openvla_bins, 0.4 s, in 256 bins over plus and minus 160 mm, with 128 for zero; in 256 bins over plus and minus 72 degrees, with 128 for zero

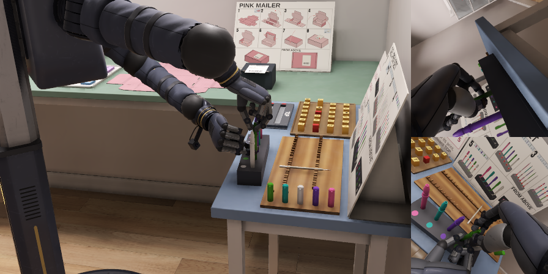R 121 -29 1276, 4 91 41, 100 -3 -4, 0, tips 15 39 124, 24 55 125, 6 54 125, -10 43 56, -22 42 51. L 120 32 1303, 94 30 -16, 28 -39 88, 0, tips 15 -36 123, 16 -55 125, 6 -45 63, -10 -43 56, -22 -42 51. Base. Camera 615, -5 -92 -39

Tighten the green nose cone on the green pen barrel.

128 128 128 130 172 147 0 128 120 130 128 134 129 128 134 129 128 127 130 128 127 130 128 128 128 128 128 128 0 128 128 128 128 128 128 128 128 128 128 128 128 128 128 128 128 128 128
